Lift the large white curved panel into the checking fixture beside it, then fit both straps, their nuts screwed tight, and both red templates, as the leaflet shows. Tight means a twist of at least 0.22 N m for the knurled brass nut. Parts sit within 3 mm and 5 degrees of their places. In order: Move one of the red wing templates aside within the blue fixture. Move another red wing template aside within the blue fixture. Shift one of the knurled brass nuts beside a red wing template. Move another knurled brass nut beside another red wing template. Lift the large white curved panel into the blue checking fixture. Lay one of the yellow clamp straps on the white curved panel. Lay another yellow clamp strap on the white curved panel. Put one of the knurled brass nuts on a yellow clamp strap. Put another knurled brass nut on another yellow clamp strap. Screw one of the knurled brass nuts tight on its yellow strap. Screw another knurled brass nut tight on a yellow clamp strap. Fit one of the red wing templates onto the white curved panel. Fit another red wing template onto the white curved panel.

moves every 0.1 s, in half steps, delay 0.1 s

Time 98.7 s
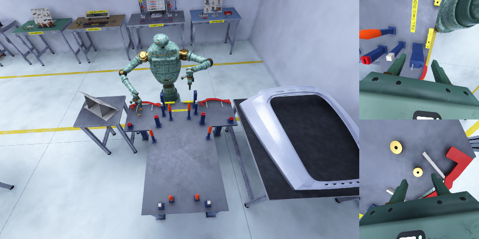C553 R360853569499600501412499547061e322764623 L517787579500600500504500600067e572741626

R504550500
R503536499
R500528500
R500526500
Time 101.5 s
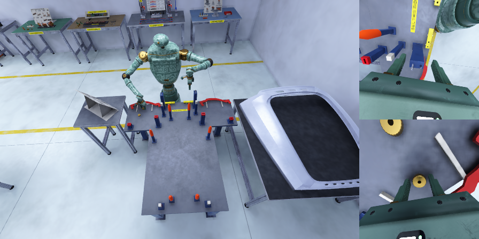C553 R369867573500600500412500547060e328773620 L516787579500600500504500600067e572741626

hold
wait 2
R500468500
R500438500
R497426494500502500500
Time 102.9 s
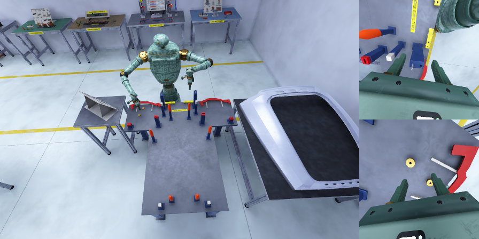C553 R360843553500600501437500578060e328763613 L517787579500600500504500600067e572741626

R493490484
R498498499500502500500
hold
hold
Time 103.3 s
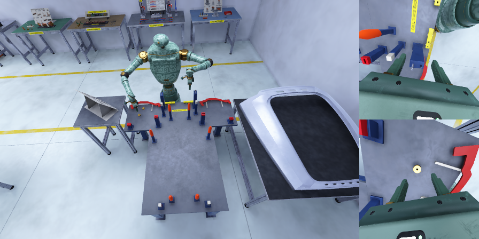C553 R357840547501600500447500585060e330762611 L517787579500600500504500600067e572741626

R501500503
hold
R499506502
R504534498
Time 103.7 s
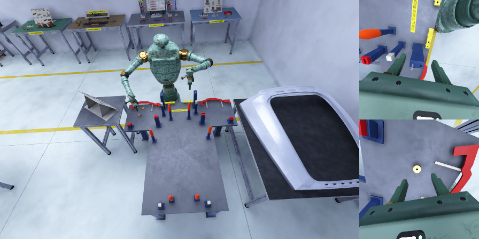C553 R357840547501600500447500585060e330762611 L517787579500600500504500600067e572741626

R509566496
R512580495499500502500
R509578496
R506564497e535528488
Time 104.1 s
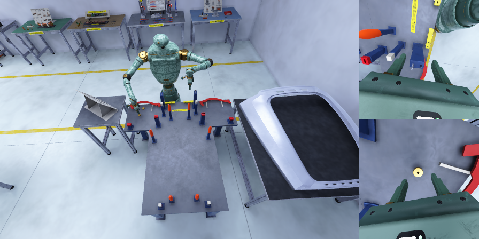C553 R359853546500600500447500585060e335768609 L517787579500600500504500600067e572741626

R503550499
R503536499
R500528500
R500526500
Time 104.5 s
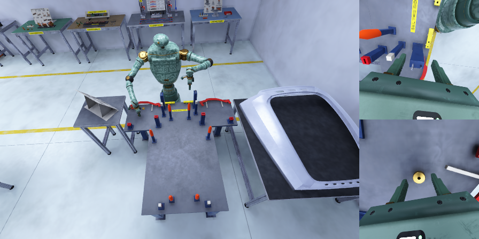C553 R360863545500600500447500585060e342773607 L517787579500600500504500600067e572741626

R499524502
R502514501500498500500
hold
hold
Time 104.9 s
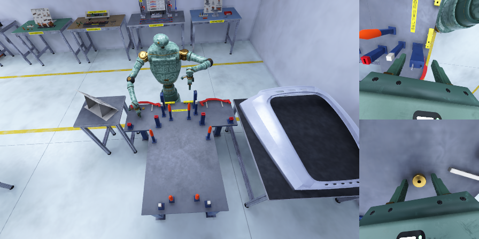C553 R360867545500600500447500584060e345776607 L517787579500600500504500600067e572741626

R499498502500500500460
R499498502500500500460
R500500500500500500460
R500500500500500500490
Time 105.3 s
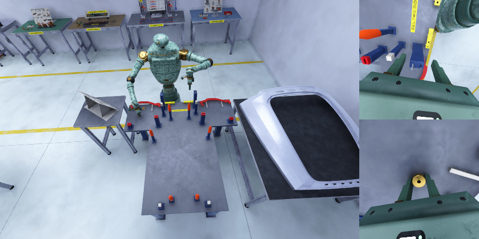C553 R359867546500600500446500584033e345776607 L517787579500600500504500600067e572741626

R500500500500500500490
R500500500500500500490
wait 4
R500470500
R500442500498502499500
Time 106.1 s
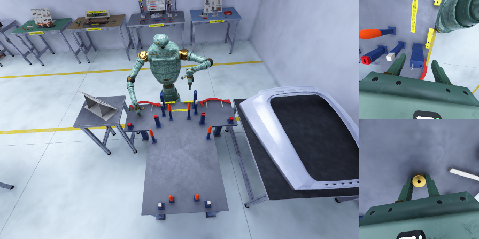C553 R360867546500600500446500584033e345776607 L517787579500600500504500600067e572741626

R501424503
R504422509500498500500
R512412519502482501500
R521404533502466501500
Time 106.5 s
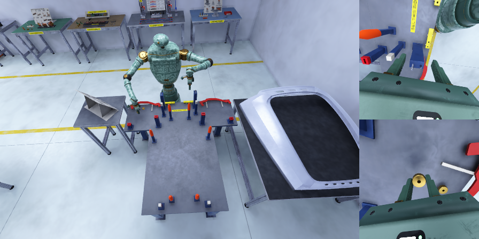C553 R360852547500600499445501584033e336769609 L517787579500600500504500600067e572741626

R525398544503458499500
R528396548503456499500e458446522
R528394548503454499500
R528394548503454499500
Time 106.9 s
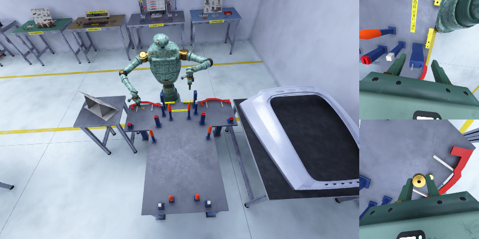C553 R365830555500600499423500564033e326759614 L517787579500600500504500600067e572741626

R529394549503454499500
R529394549503454499500
R528394548503454499500
R528392548502454501500
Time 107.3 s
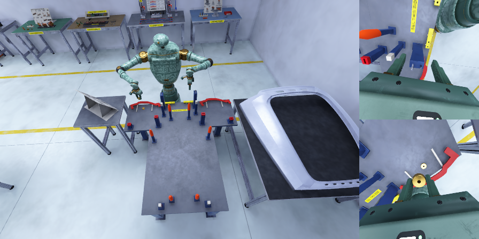C553 R371808566500600499406501535033e321749618 L517787579500600500504500600067e572741626

R529394549502454501500
R527400545502458501500
R517436531503474499500
hold
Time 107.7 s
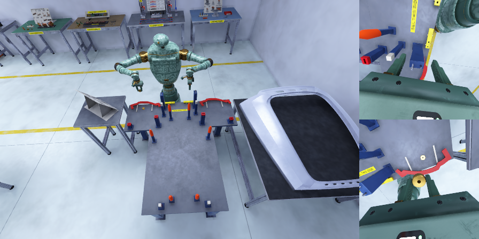C553 R376788575500600499400500505033e318740620 L517787579500600500504500600067e572741626

hold
R498498499500498500500
R500498500
hold
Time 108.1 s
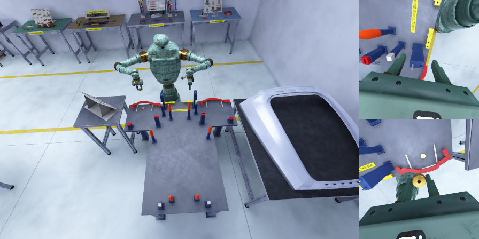C553 R376787576500600500400500502033e318739620 L516787579500600500504500600067e572741626

hold
B500502500
B500506500
B500511500
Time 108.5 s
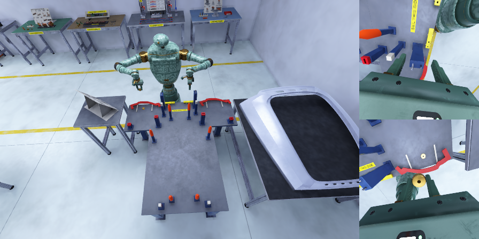C553 R377787576500600500400500502033e319739620 L517787579500600500504500600067e572741626

B500516500
B500521500
B499526500
B499529500
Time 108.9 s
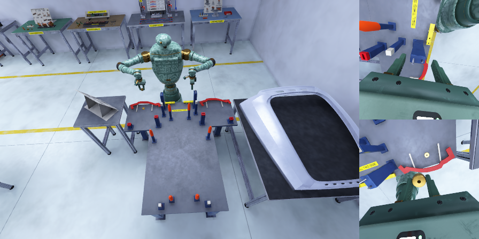C553 R384787576500600500400500502033e325739620 L524787579500600500504500600067e578741626

B499533500
B499538500
B499542501
B500545501
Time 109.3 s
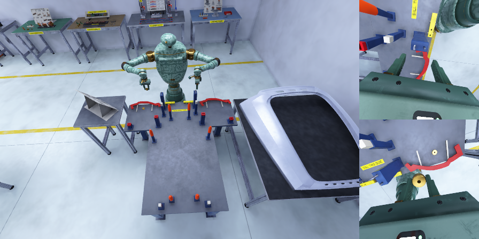C553 R399787577500600500400500502033e339739621 L539787580500600500504500600067e592741627

B500549500
B499552500
B499554500
B499556500
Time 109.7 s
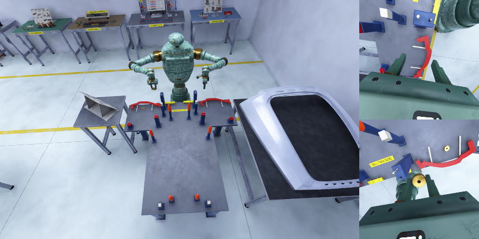C553 R420787577500600500400500502033e359739621 L560787581500600500504500600067e612741628

B499559500
B499560501
B499561501
B498562500
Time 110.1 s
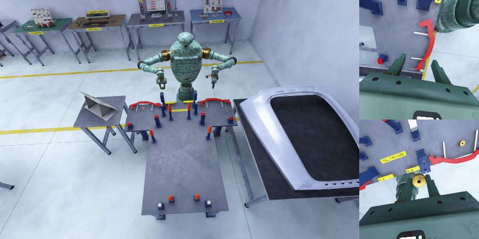C553 R445787578500600500400500502033e383739622 L585787583500600500504500600067e636741629

B498563500
B499564500
B499563501
B499562501
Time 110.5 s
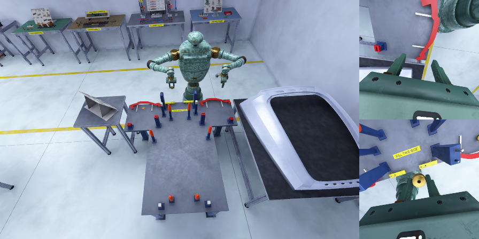C553 R471787580500600499400500502033e410739623 L611787584500600500504500600067e663741631

B499561500
B499560500
B499558500
B499556501
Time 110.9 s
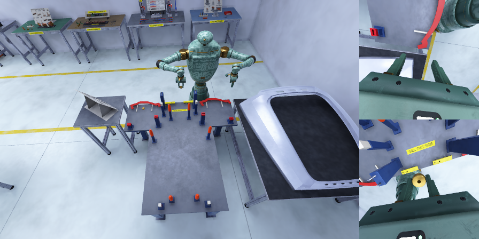C553 R497787581500600500400500502033e436739625 L637787585500600500504500600067e689741632

B499554500
B499552500
B499548500
B499545501
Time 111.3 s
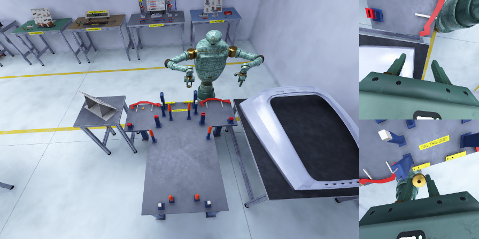C553 R520787582500600500400500502033e459739626 L660787587500600500504500600067e712741633

B499542501
B499538500
B500534500
B500530500
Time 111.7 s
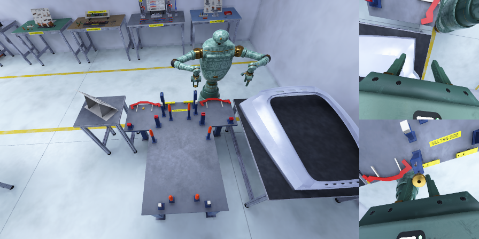C553 R537787583500600500400500502033e476739626 L677787588500600500504500600067e730741634

B500525500
B499521500
B499516500
R499498502 B500511500
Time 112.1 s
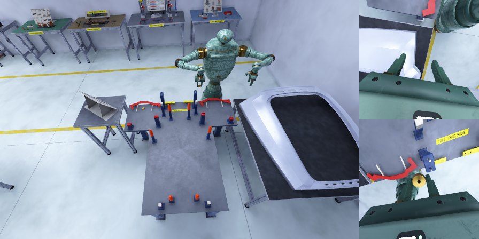C553 R547787583500600500400500502033e488739627 L687787588500600500504500600067e741741635

B500507500
hold
hold
hold
